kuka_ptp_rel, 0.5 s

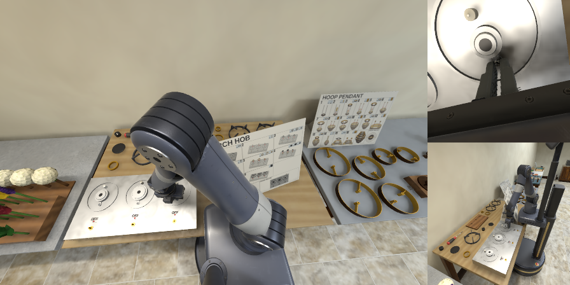R joints -63 41 111 0 29 72, 217 313 79, 0 0 -100, -15 -99 0, 8. Torso joints 582. Base. Camera 13 149 778, 59 -5 -81, -9 -100 0

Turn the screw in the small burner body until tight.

PTP_REL {A1 0.01, A2 -0.03, A3 -0.18, A4 0.24, A5 0.10, A6 13.73}
GRIP(12.4)
